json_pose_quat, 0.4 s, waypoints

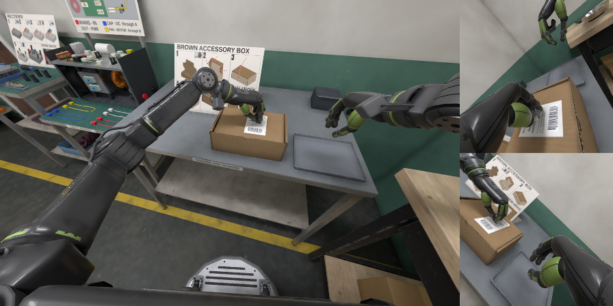R 436 -261 189, 26 2 -96, 96 8 26, 14, tips 15 32 125, 24 61 125, 6 61 125, -10 40 66, -21 40 59. L 566 -73 116, 8 -36 -93, -19 91 -37, 0, tips 14 -48 123, 21 -55 126, 3 -50 125, -13 -51 122, -28 -53 109. Base. Camera 102 0 444, 67 3 -74, 5 -100 0
{"right": {"position": [0.436, -0.261, 0.189], "rotation": [0.090, 0.670, 0.731, 0.098], "gripper": 0.014, "thumb": [0.015, 0.032, 0.125], "index": [0.024, 0.061, 0.125], "middle": [0.006, 0.061, 0.125], "ring": [-0.010, 0.040, 0.066], "little": [-0.021, 0.040, 0.059]}, "left": {"position": [0.566, -0.073, 0.116], "rotation": [0.019, -0.100, 0.977, -0.188], "gripper": 0.000, "thumb": [0.014, -0.048, 0.123], "index": [0.021, -0.055, 0.126], "middle": [0.003, -0.050, 0.125], "ring": [-0.013, -0.051, 0.122], "little": [-0.028, -0.053, 0.109]}, "base": [0.000, 0.000, 0.000]}

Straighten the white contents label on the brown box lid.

{"right": {"position": [0.435, -0.260, 0.190], "rotation": [0.093, 0.670, 0.730, 0.095], "little": [-0.021, 0.040, 0.058]}, "left": {"position": [0.541, -0.066, 0.097], "thumb": [0.017, -0.060, 0.118], "index": [0.020, -0.043, 0.122], "middle": [0.004, -0.046, 0.123], "ring": [-0.013, -0.052, 0.122]}}
